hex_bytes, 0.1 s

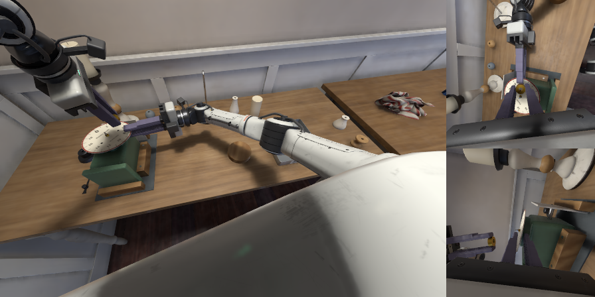R -319 378 348, -94 0 -35, 0 100 0, 17. L -317 293 322, -10 95 29, 47 30 -83, 25. Base. Head -22 54. Camera 534, 0 81 59, 100 0 0

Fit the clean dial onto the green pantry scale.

800800800800800800FFC800800800800800800FEF800800800800800
